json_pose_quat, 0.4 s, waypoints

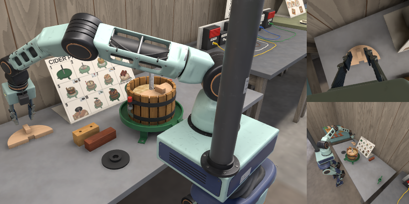R 701 317 92, 37 -3 -93, -7 -100 0, 46. Base. Camera -304 575 671, 62 -61 -49, -70 -71 1
{"arm": {"position": [0.701, 0.317, 0.092], "rotation": [0.007, 0.981, -0.037, 0.189], "gripper": 0.046}, "base": [0.000, 0.000, 0.000]}

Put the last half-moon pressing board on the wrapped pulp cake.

{"arm": {"position": [0.702, 0.315, 0.046], "rotation": [0.011, 0.981, -0.036, 0.192]}}
